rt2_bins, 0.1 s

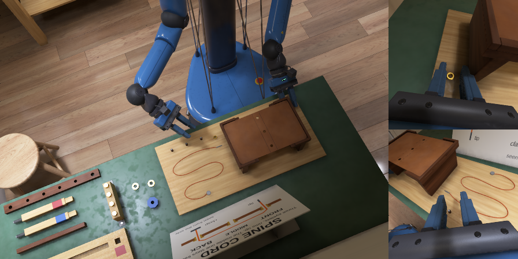R 479 -351 131, 64 53 -56, 64 -77 0, 28. L 496 47 30, 81 0 -58, 0 -100 0, 28. Base. Camera 997 -394 1375, -38 5 -92, 36 93 -10

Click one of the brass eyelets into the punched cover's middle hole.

0 128 128 128 128 128 128 178 128 128 130 129 128 128 255 128 128 128
